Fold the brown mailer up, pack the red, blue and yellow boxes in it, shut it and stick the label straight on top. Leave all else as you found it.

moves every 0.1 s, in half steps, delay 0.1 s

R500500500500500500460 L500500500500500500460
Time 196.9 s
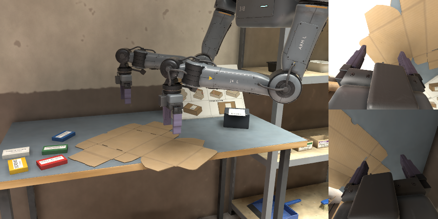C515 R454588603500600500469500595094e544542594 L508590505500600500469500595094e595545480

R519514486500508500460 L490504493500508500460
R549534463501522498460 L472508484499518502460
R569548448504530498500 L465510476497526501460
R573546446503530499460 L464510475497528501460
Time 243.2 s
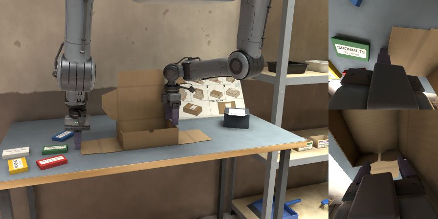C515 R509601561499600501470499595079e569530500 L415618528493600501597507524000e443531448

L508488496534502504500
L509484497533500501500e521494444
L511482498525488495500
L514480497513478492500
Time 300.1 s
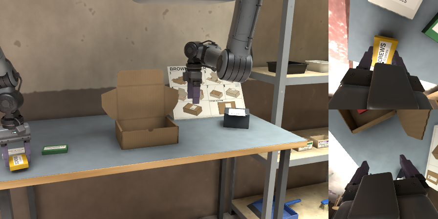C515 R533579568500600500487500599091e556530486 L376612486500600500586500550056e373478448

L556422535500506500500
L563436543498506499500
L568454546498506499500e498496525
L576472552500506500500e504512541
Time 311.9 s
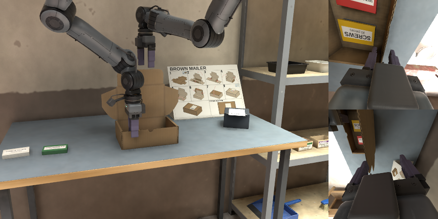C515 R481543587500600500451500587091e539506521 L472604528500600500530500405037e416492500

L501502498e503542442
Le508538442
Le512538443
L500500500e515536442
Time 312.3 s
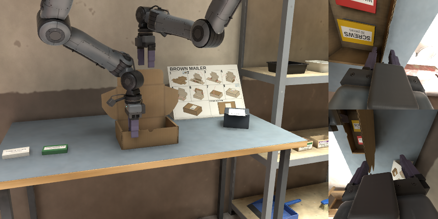C515 R481543587500600500451500587091e539506521 L472604528500600500530500405037e417501487

Le518534445
Le524532446
Le527530446
Le531528446
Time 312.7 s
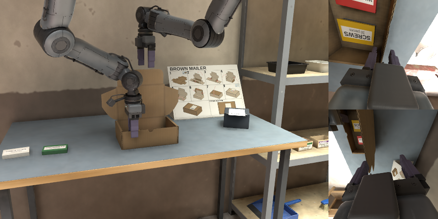C515 R481543587500600500451500587091e539507521 L471604528500600500530500405037e421509475

L500500500500500500500e533524448
Le535522449
Le534518453
Le535516456
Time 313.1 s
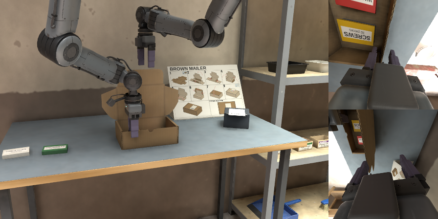C515 R481543587500600500451500587091e539506521 L471604528500600500530500405037e429515464

Le534514458
L501502498e534510460
Le527506470
hold
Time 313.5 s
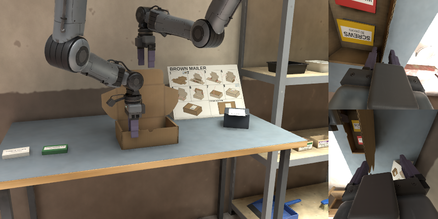C515 R481543587500600500451500587091e539506521 L471604528500600499530500405037e437518454

hold
L499498502
hold
L500500500500500500464
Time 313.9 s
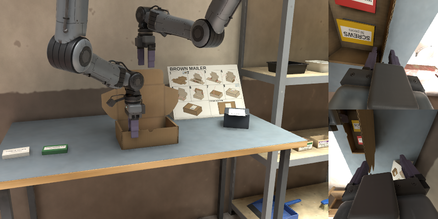C515 R481543587500600500451500587091e539506521 L471604528500600500530500405037e439518453

R499500502500498500500 L500500500
R497500505
R497500505
hold
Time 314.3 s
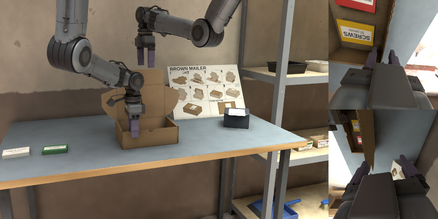C515 R480543588500600500450500587091e539506521 L471604528500600500530500405031e439518453

R499506497
R502514494
R507518478
R513514460
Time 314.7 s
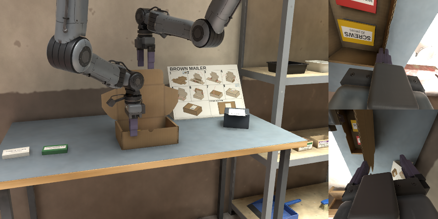C515 R480545587500600500450500587091e539506521 L471604528500600500530500405003e439518453

R515520452
R516532455
R520550456503506499500
R523568455503516499500
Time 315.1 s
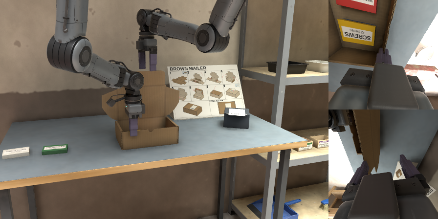C515 R483547578501600498451502587092e542510514 L471604528500600500530500405003e439518453

R522588467503522502500
R516586491506522502500
R507582512506518502500
R499580526504512501460
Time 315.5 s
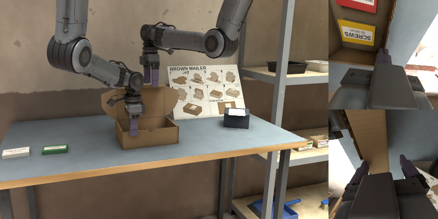C515 R487564573500600498465502594092e549514508 L471604528499600500531500405003e439518453

R498560521503508499460
R502526504503502499460
R504508493502500501500
R503504495502500501460
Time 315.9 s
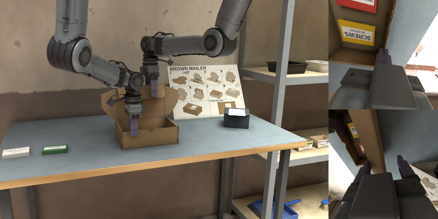C515 R487574575501600499469501595071e548513510 L471604528499600500530500405003e439518453

R500502500502500501460
R501500503502500501460
R501500503502500501490
R500500500501500498490
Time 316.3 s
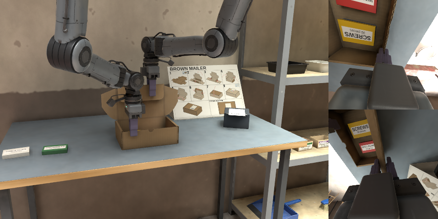C515 R487574575500600499469501595014e549514509 L471604528499600500530500405003e439518453

R500500500501500498494
R499500504502500501494
R499500504502500501494
hold
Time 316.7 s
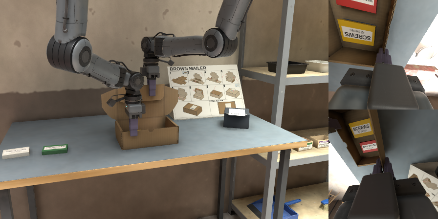C515 R487574574501600498469502595011e548514509 L471604528499600500531500405003e439518453

hold
R499498504506500502540
R499498504506500502540
R499498504504500501540
